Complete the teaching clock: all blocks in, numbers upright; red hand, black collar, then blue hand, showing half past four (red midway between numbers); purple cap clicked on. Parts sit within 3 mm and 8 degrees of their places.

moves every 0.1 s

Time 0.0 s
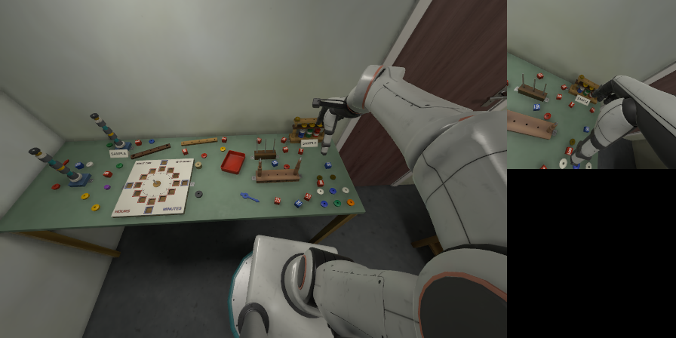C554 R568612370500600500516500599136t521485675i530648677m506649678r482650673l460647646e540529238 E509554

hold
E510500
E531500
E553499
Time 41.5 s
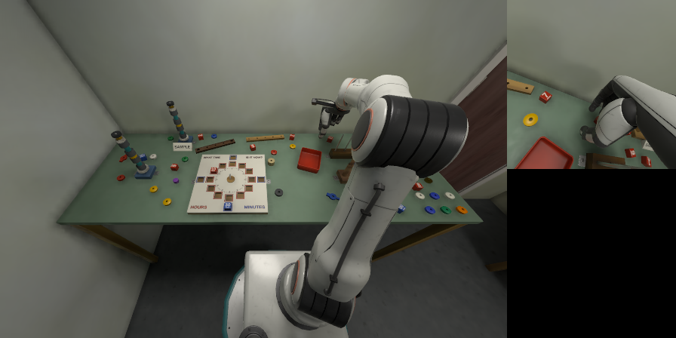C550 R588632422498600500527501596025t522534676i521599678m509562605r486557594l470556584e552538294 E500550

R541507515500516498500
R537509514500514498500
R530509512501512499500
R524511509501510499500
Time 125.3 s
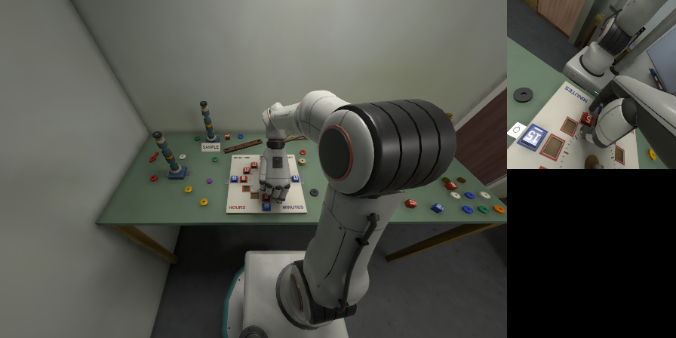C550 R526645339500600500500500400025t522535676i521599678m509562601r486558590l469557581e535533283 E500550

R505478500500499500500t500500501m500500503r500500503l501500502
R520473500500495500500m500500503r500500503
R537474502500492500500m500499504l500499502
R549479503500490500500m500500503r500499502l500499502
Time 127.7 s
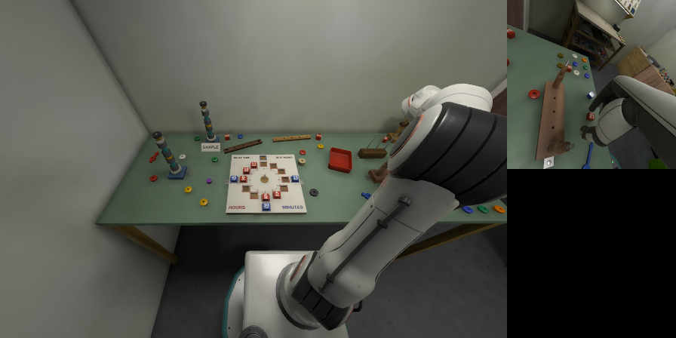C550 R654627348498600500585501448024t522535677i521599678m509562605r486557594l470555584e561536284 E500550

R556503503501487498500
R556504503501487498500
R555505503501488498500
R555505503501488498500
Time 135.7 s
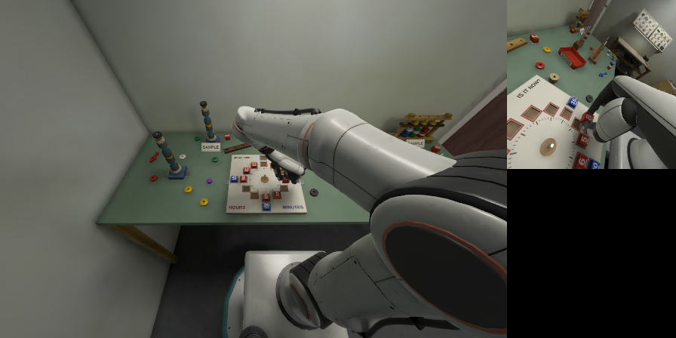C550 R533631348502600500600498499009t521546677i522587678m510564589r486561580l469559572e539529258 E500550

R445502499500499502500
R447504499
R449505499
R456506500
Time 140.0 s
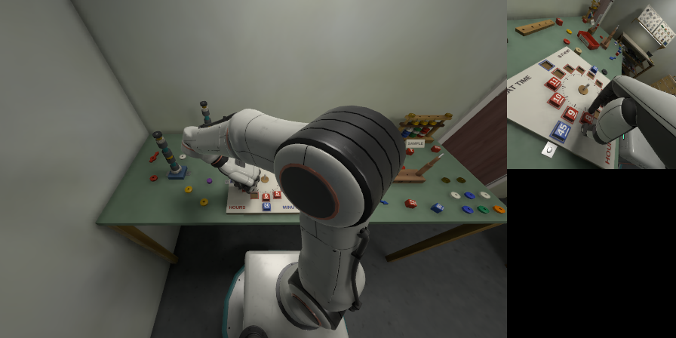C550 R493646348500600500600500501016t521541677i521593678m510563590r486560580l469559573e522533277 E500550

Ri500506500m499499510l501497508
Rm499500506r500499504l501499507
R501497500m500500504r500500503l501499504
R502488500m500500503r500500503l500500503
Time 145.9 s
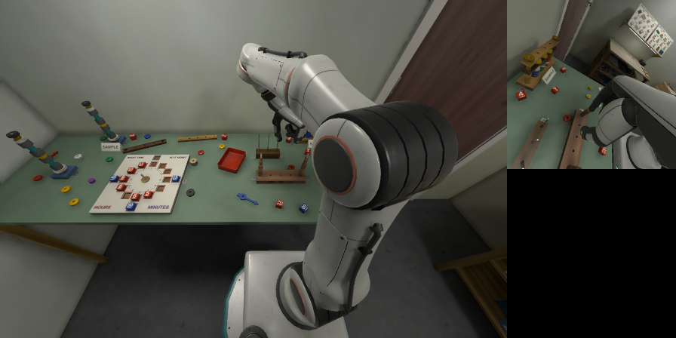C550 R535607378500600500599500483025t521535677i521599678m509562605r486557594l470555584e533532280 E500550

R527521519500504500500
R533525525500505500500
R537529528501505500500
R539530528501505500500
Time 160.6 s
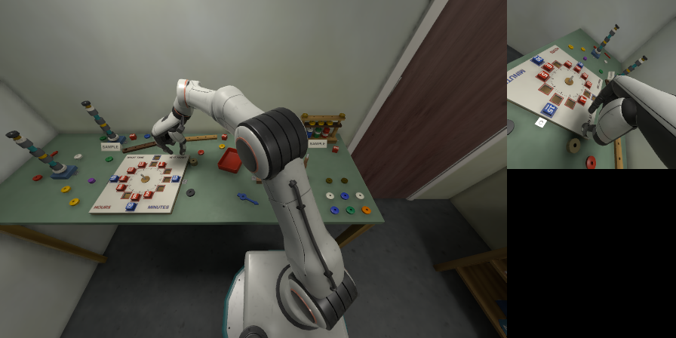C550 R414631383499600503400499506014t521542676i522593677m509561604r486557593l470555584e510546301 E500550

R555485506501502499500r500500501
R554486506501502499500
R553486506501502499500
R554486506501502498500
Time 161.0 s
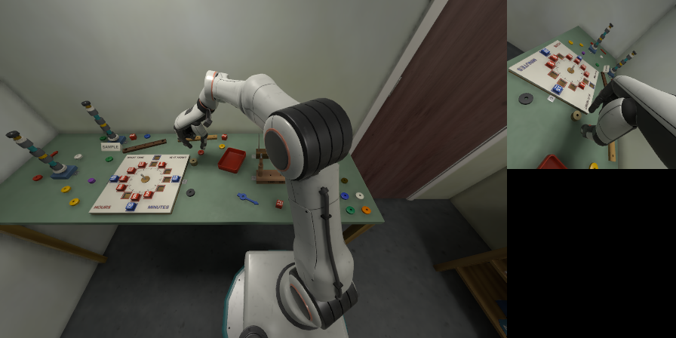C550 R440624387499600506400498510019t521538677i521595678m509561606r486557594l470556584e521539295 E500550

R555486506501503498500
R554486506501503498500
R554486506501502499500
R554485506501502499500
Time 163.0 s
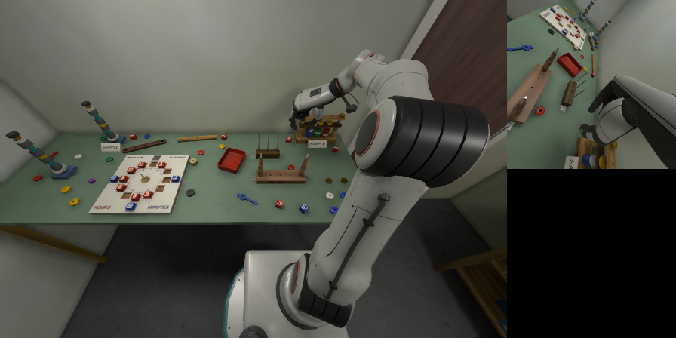C550 R553612402505598519404499527019t521538677i521595678m509561606r486557594l470556584e551536290 E500550

R550523506502503499500
R549522506502503498500
R550522505502502498500
R548521505502502499500
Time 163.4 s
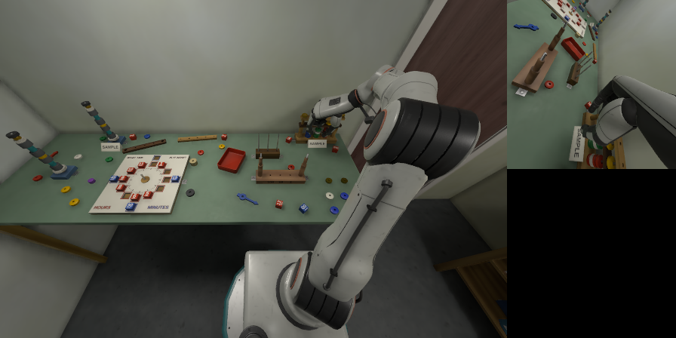C550 R578623405506598521405499531019t521538677i521595678m509561606r486557594l470556584e560540296 E500550

R548521505502503499500
R545520505502502498500
R539518504502502498500
R533516504
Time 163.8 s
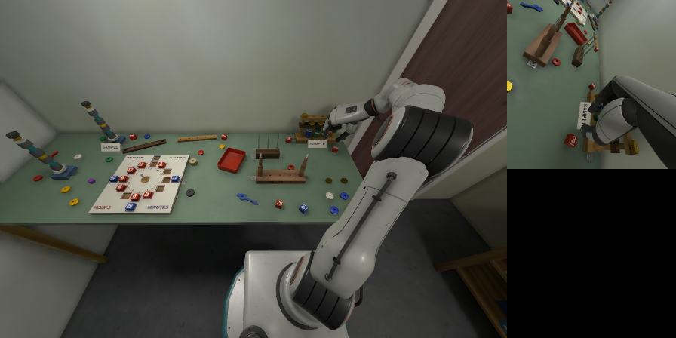C550 R598632407507597523406499534019t521538677i521595678m509561606r486557594l470556584e570547302 E500550

R527514503501501498500
R520515502501501498500
R512513500501501499500
R507510500
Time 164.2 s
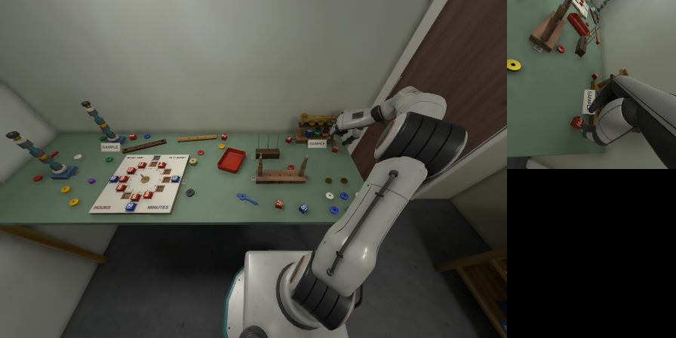C550 R607639409508597524406500535019t521538677i521595678m509561606r486557594l470556584e575552306 E500550

R503505500
hold
hold
hold
hold
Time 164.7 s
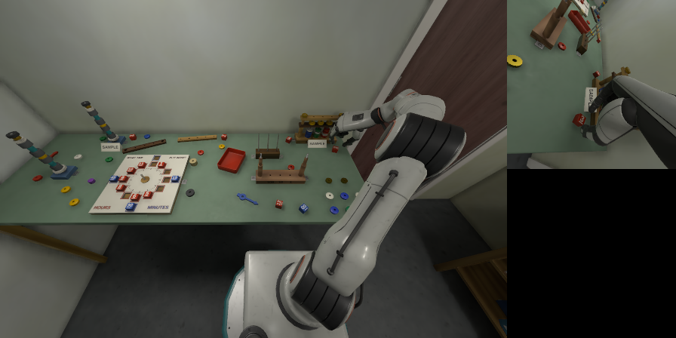C550 R608640409509597524406500535019t521538677i521595678m509561606r486557594l470556584e575553306 E500550

hold
R498499499
hold
hold
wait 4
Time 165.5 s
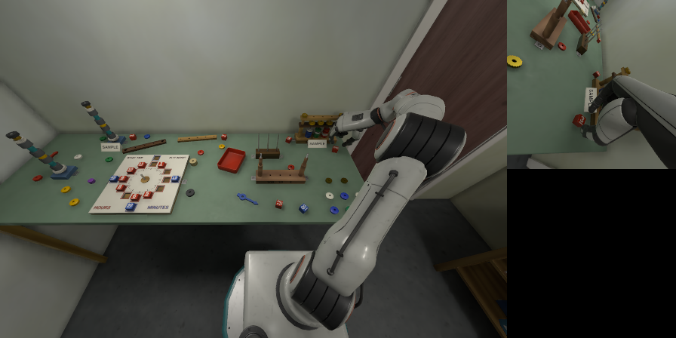C550 R608640409509597524406500535019t521538677i521595678m509561606r486557594l470556584e575552306 E500550

R499509500
R499518501501501500500
R499521501
R500515500
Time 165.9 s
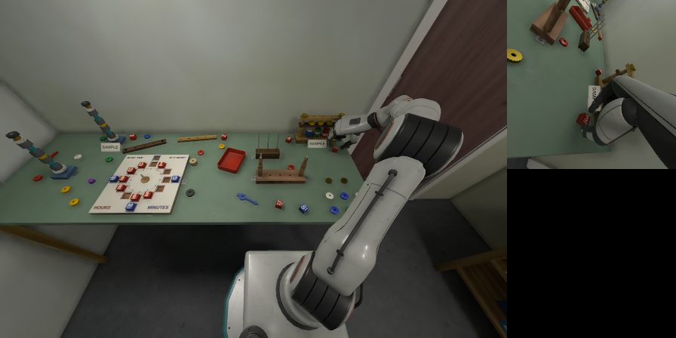C550 R608647409509597524407500536019t521538677i521595678m509561606r486557594l470556584e576554307 E500550

R499508499
hold
hold
Rt500504500i500496500
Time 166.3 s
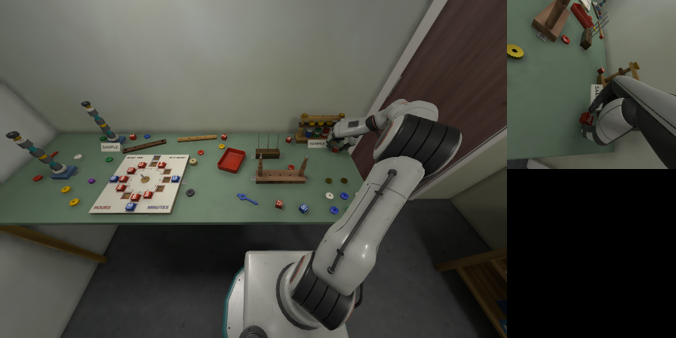C550 R607649409509597524407500536019t521538677i521595678m509561606r486557594l470556584e576554307 E500550

Rt500506500i500494500
R500499499i500494500
Rt500505500i501494500
Rt500504500i501494500
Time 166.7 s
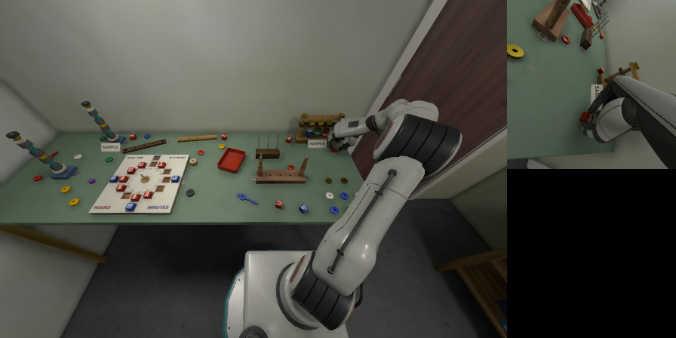C550 R608649409509597525407500536011t522544677i522590678m509561606r486557594l470556584e576554307 E500550

Rt500500499i500497499
Rt500506498i500493498m500500498r500500498l501500499
Rt501512496i502488496m500499495r500500496l501501496
Rt501516496i502486496r500500496
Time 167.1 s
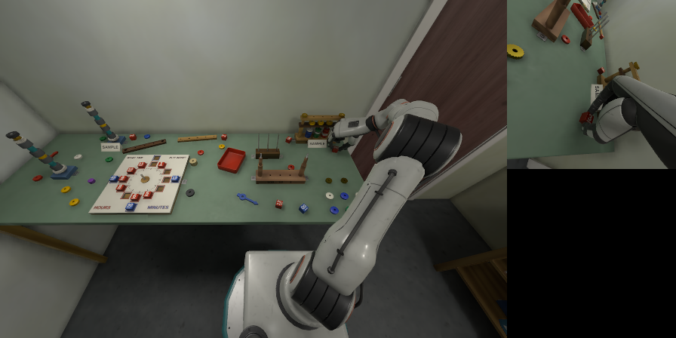C550 R608649409509597524407500536009t521544676i522587678m509562604r486557592l470556583e576554307 E500550

Rm500500495r500500496l501501496
Rm500500495r500500496l501501497
Ri502486495r500500496l501501497
R499497499m500500496r500501496l500501497
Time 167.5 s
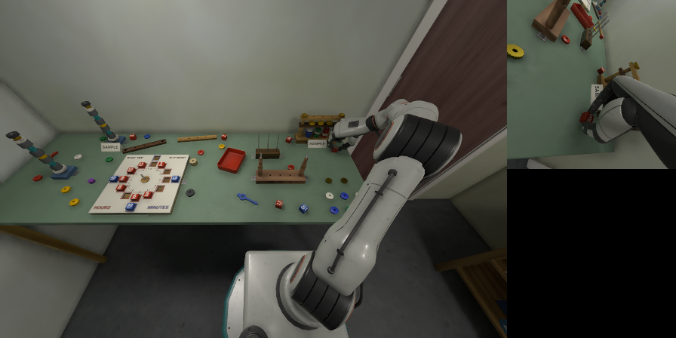C550 R608649409509597524407500536008t521545676i522587678m509561598r486557587l470557578e576554307 E500550

R499488499m500500496r500501496l500501497
R496477499
R484468496500503500500t502515496i502486496m500500496r499501496l500501497
R470466492499505500500m500500496l500501497
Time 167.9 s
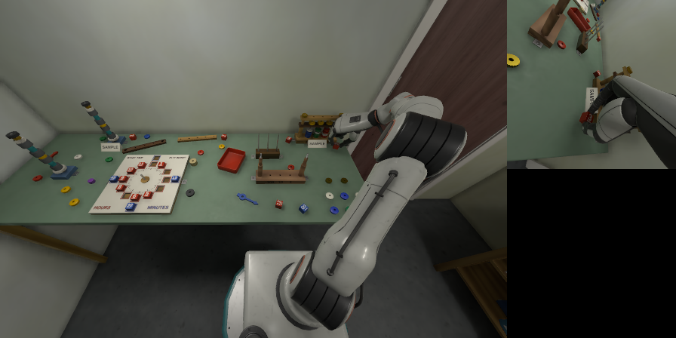C550 R605641409509597524407500537008t521545676i522587678m509561594r486558583l470558575e573550304 E500550

R459468489500506500500
R453473488500508500500m500501497r500502498
R452476488500508500500
R450476488500508500500m500502499r500502499
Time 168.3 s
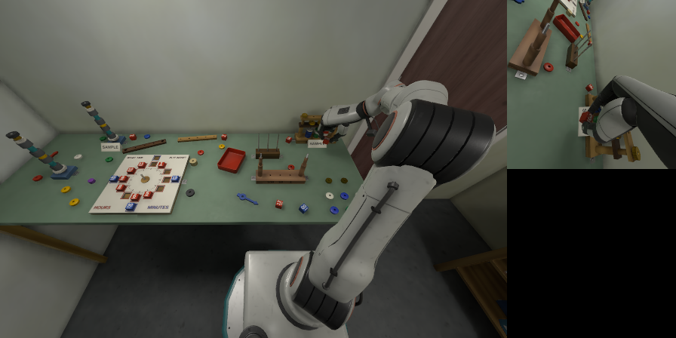C550 R586629404513596523412500548008t522545676i522587678m510562589r486560580l469559572e559538292 E500550

R452477487499507500500
R451476487499507501500
R451476487500508501500
R452477488500508501500
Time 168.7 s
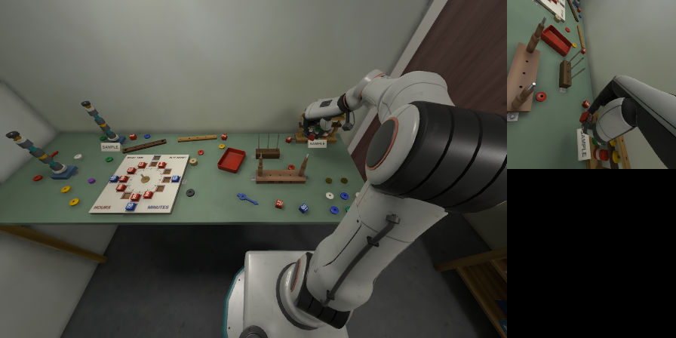C550 R565619399516597521419501558009t522545676i522587678m510563589r486560580l469559572e547531277 E500550

R452476488500508501500
R452477488500507500500
R450479487500508501500
R449483487500508501500
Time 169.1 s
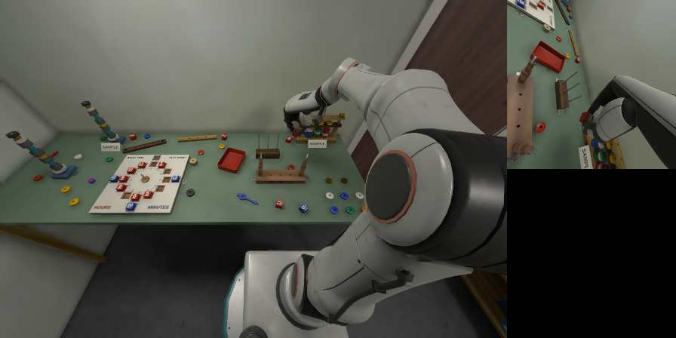C550 R544609394518597519426501568009t522545676i522587678m510564589r486560580l469559572e541529263 E500550

R449492487500508501500
R448500487500508501500
R447505486500509501500
R449507487500509500500
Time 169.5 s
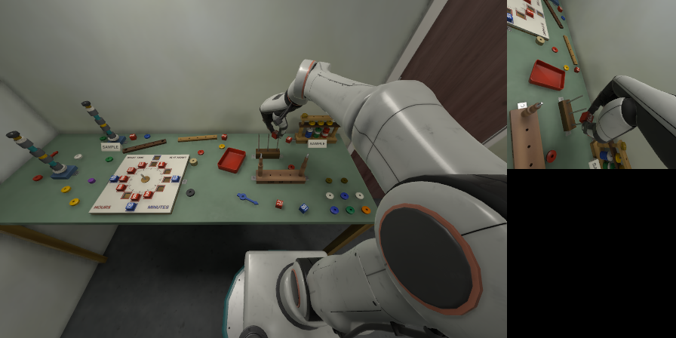C550 R521608388521597516436501577009t522545676i522587678m510564589r486560580l469559572e540529254 E500550

R449510487500508501500
R448511487501508501500
R448510487501509501500
R447511487500509501500
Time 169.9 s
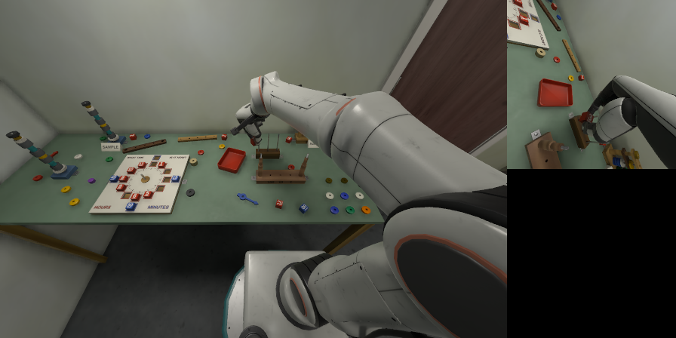C550 R498613383523596514447500585009t522545676i522587678m510564589r486560580l469559572e541529254 E500550

R450511487500509501500
R450511487500508501500
R450511487500508501500
R449512488500508501500
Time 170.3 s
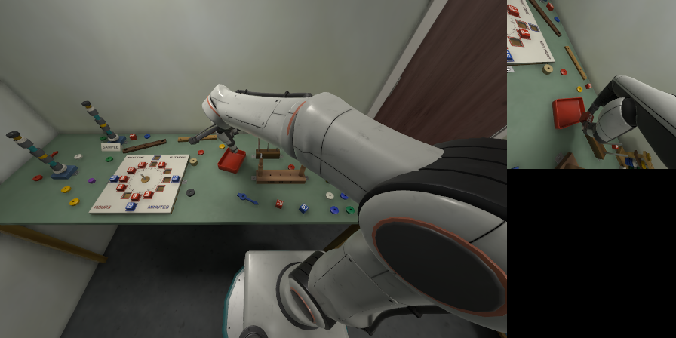C550 R476618377524596511458500591009t522545676i522587678m510564589r486560580l469559572e538529261 E500550

R449511488500509501500
R450511488500509501500
R450511487500508501500
R449511487500508501500
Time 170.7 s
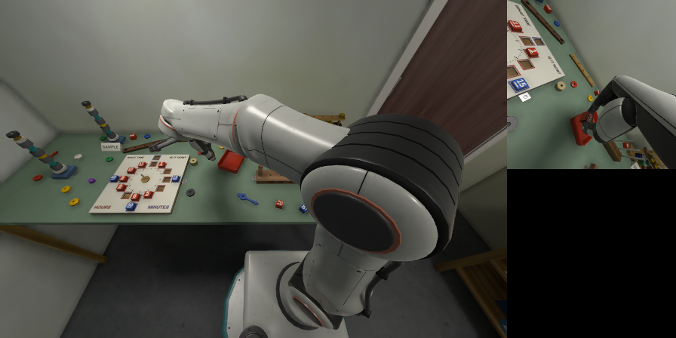C550 R453623372525596508470500596009t522545676i522587678m510564589r486560580l469559572e526531270 E500550

R450511488500508501500
R449511488500508501500
R449511487499508500500
R451510487499508500500
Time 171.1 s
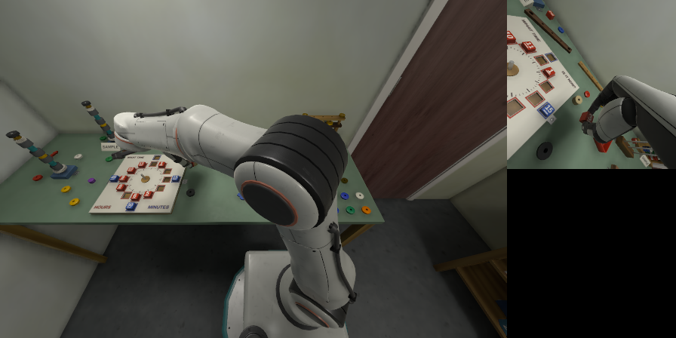C550 R431628366526597504483500599009t522545676i522587678m510564589r486560580l469559572e509537278 E500550

R452510488500508501500
R454510489500507501500
R459511490500507500500
R466512492500506500500
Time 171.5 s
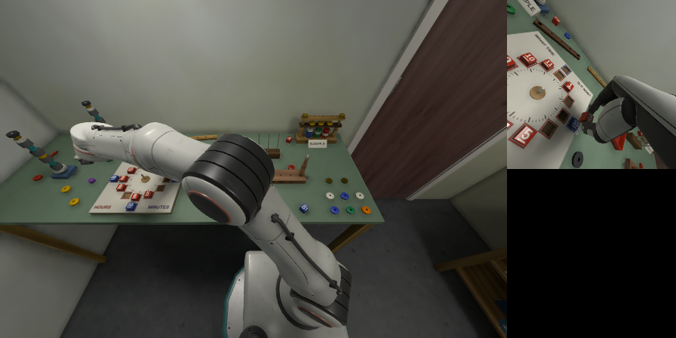C550 R411633361526596501495500600009t522545676i522587678m510564589r486560580l469559572e491548282 E500550

R477515494500503501500
R487517496500502501500
R494515498
R498513499
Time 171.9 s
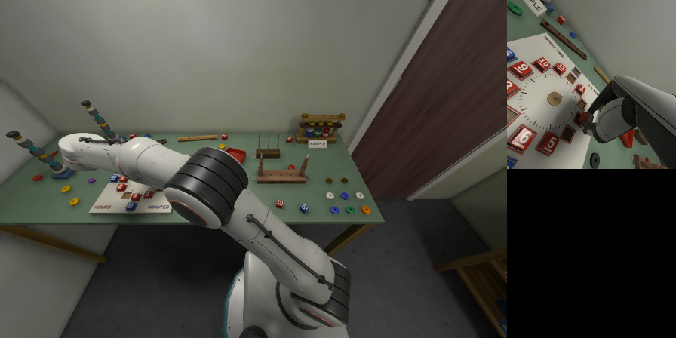C550 R403640359526596500499500600009t522545676i522587678m510564589r486560580l469559572e484554284 E500550

R501506500
hold
hold
R501499499
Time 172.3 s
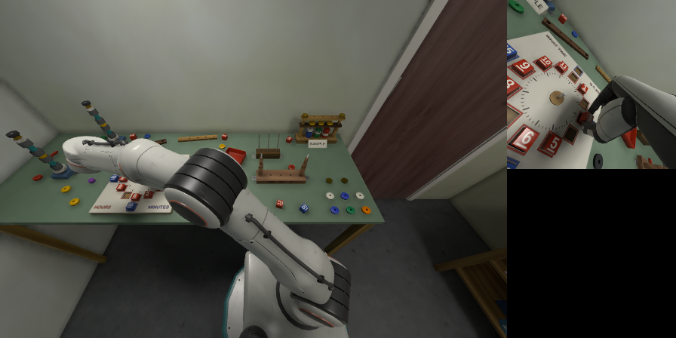C550 R403642359526597500499500600009t522545676i522587678m510564589r486560580l469559572e484554284 E500550

hold
hold
hold
hold
R502499500
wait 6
R501501501500501500500
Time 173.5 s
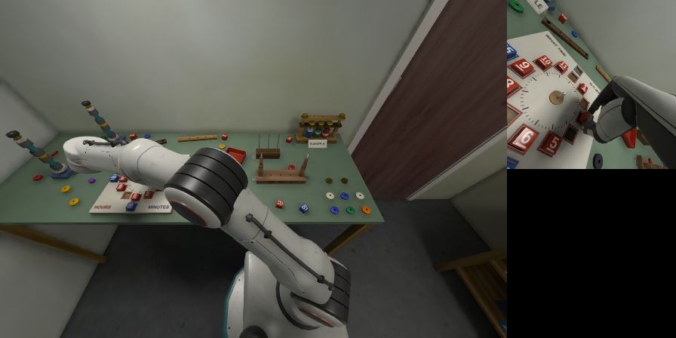C550 R403642359526597500499500600009t522545676i522587678m510564589r486560580l469559572e484554284 E500550

R501503502
R501504501
R501504499
R501504499
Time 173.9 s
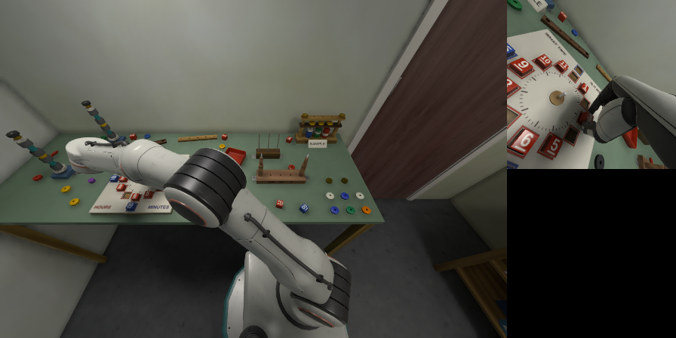C550 R403644360526597500500500600009t522545676i522587678m510564589r486560580l469559572e483555284 E500550

R501504500
R501503500
R501502499
R501501499
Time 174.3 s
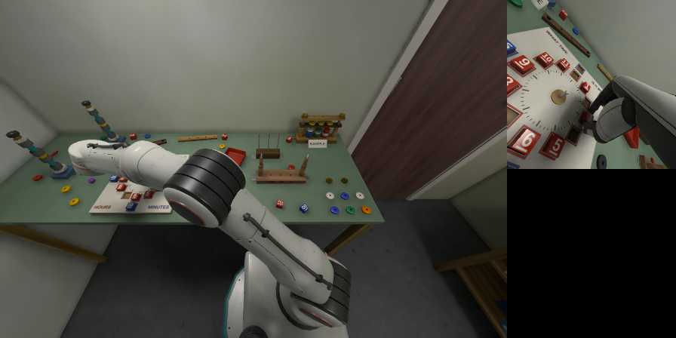C550 R403646360526597500500500600009t522545676i522587678m510564589r486560580l469559572e483555284 E500550

R501501500
hold
hold
R501500499t502511497i502489497
R501499499t501504499i501496499
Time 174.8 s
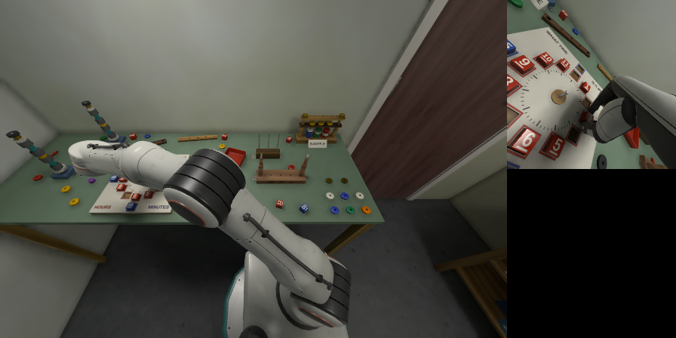C550 R403646360526597500500500600009t522545676i522587678m510564589r486560580l469559572e483555284 E500550

Rt500499500i500501500
R501499500t500499500
Rt500498500i500502500
Rt500498500i500502500
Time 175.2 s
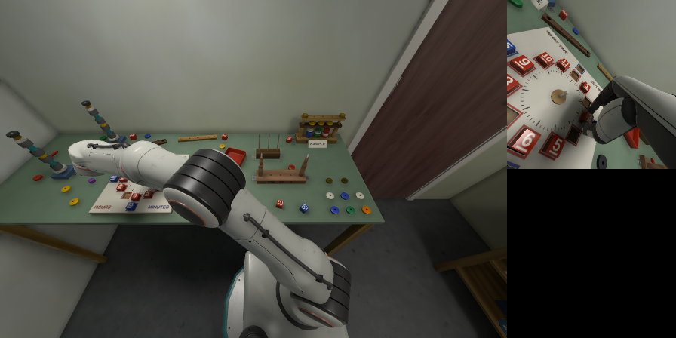C550 R403646360526597500500500600012t522543676i522589678m510564589r486560580l469559572e483555284 E500550

Rt500494500i500507500m500499502r500499502l500499502
Rt500492500i499511500m500501505r500496504
Ri499512500m500499506r500498508l501497507
Ri499509500m499499511r500499506l501498504
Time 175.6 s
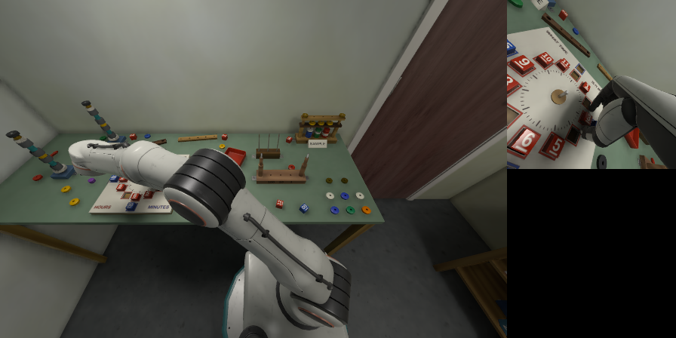C550 R403646360526597500500500600026t522535677i521600678m510563595r486557586l469557577e483555284 E500550

R501494500t500504500i500499500m499498512r500500510l501498509
R501484501t500509499i501491499m499499507r500500505l501499505
R506475506500499500500t500503500i500496500m500500504r500500505l501499505
R517472518500496500500i500496500
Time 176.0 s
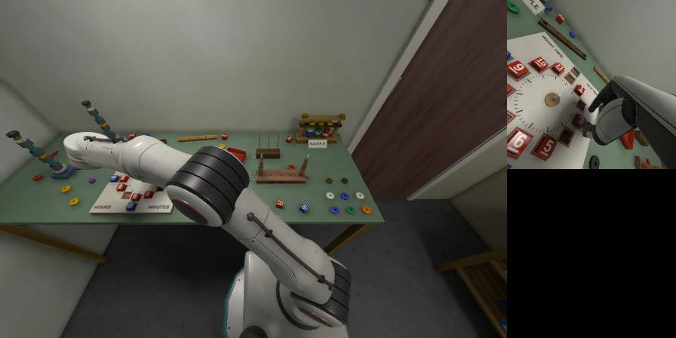C550 R405639362526597500499500600017t522540676i522597678m509561604r486557593l470555584e484554284 E500550

R528474530500494499500t500503500i500497500m500501500r500500501
R535479537500493499500t500498500i499500500m500501501r500500501
R537486538500492500500t500501500i500498500
R539491537500492500500t500497500i499500500m500500501
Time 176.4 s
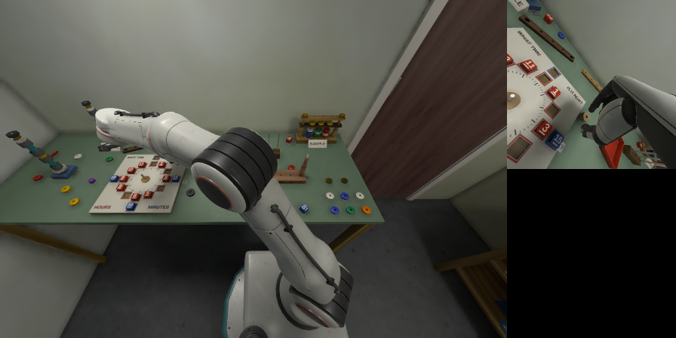C550 R420631378527596503487501599018t522540676i522596678m509562605r486557594l470555584e495547287 E500550

R541494537501491500500i500499500
R542496535501491500500
R543497534501492499500
R544497532501492499500
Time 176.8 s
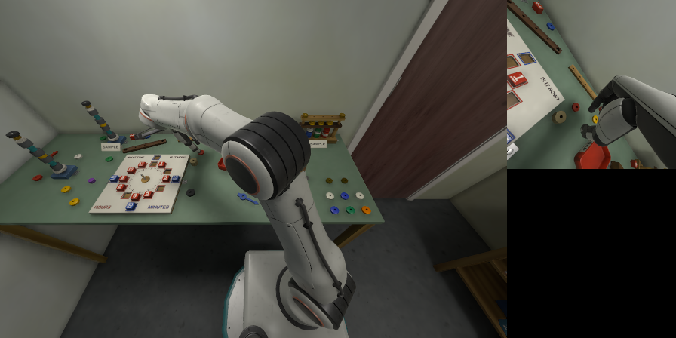C550 R438630394528596507474501597019t522538676i522595678m509562605r486557594l470555584e505542289 E500550

R545497530501491500500
R547495529501491500500
R549496528501491500500
R549496525501491500500
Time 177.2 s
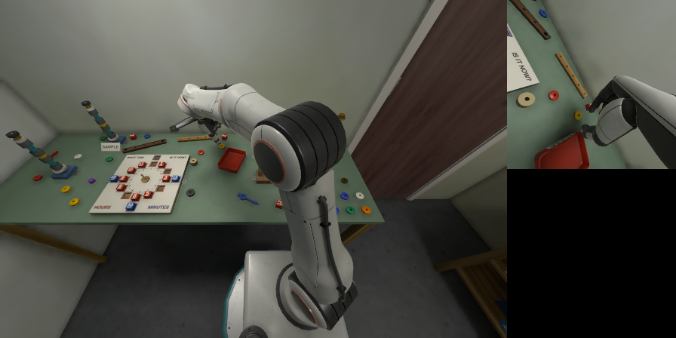C550 R458629407527596511460501592019t522538676i522595678m509562605r486557594l470555584e516539290 E500550

R549496523502491499500
R550496522502492499500
R552496521501492500500
R553497518500491500500
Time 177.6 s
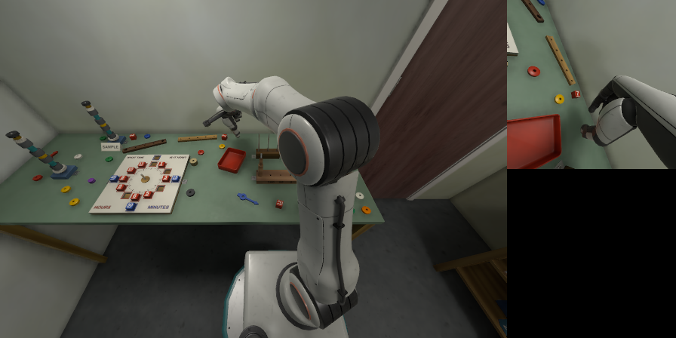C550 R480628417526595516448500586019t522538676i522595678m509562605r486557594l470555584e524537290 E500550

R554496517501491500500
R554497515501491499500
R554498512501491499500
R555501510501491499500
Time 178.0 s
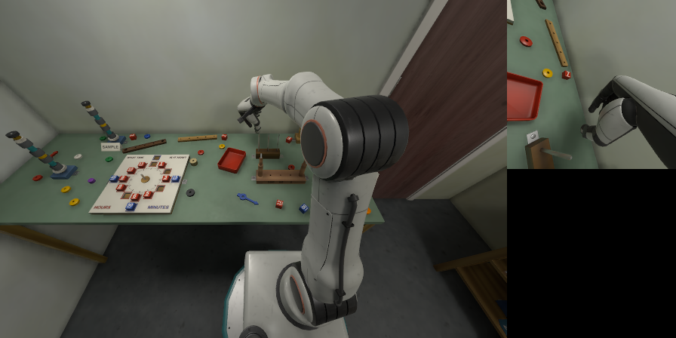C550 R503627424525595520437500578019t522538676i522595678m509562605r486557594l470555584e532536291 E500550

R555505509501491499500
R555508507501492500500
R555509506501492500500
R553509504500492499500
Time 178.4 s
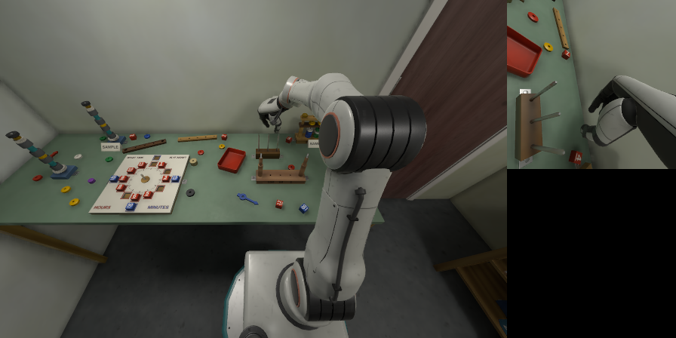C550 R527631428522594524428499569019t522538676i522595678m509562605r486557594l470555584e539537294 E500550

R548510502500492499500
R543510500501493499500
R536510500501495499500
R529511500500496499500
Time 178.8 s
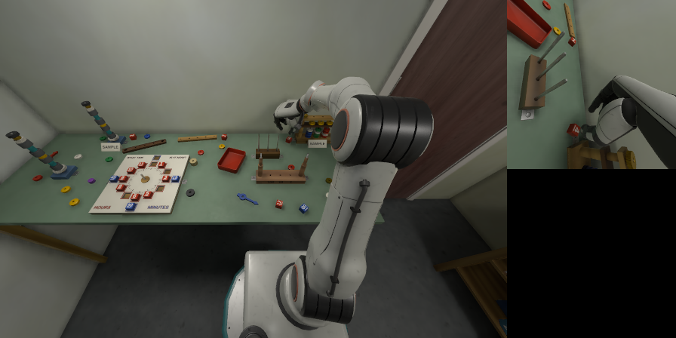C550 R544635428521594527421499562019t522538676i522595678m509562605r486557594l470555584e545539297 E500550

R521512499500497499500
R513512498
R507509499
R503505499
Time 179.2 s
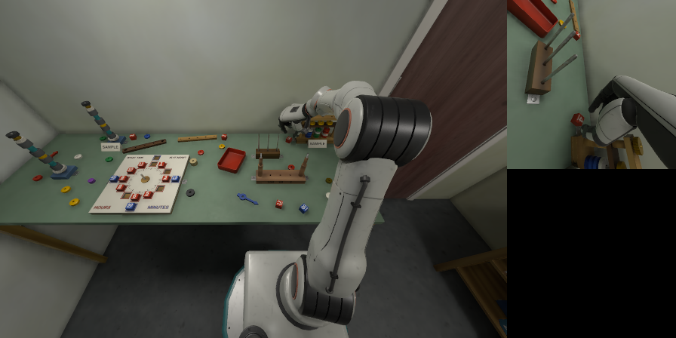C550 R549641428521594527420500560019t522538676i522595678m509562605r486557594l470555584e548540300 E500550

R501500499500499500500
hold
R500499499500500500500
hold
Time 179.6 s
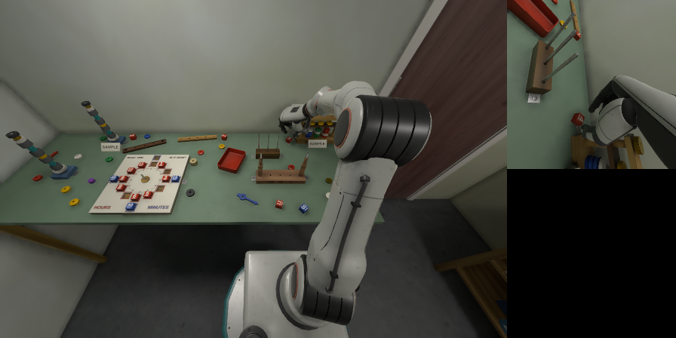C550 R549641428520594527420500560019t522538676i522595678m509562605r486557594l470555584e548540300 E500550

hold
hold
hold
R499499499
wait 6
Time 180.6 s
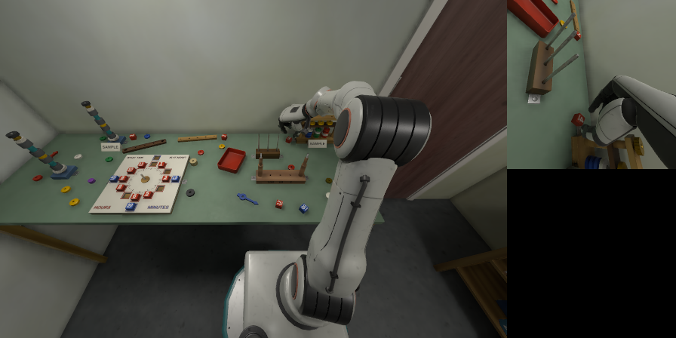C550 R549641428520594527420500560019t522538676i522595678m509562605r486557594l470555584e548540300 E500550

R500508500
R500517500
R500521500
R501516500
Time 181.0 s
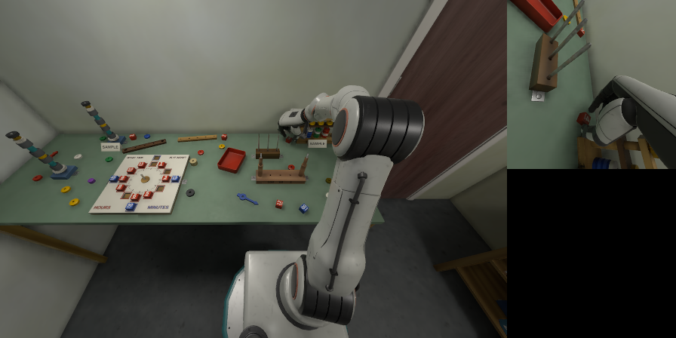C550 R549648428520594527420500560019t522538676i522595678m509562605r486557594l470555584e548542303 E500550

R500508499
hold
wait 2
Rt500502500i500498500
Rt500504500i500496500
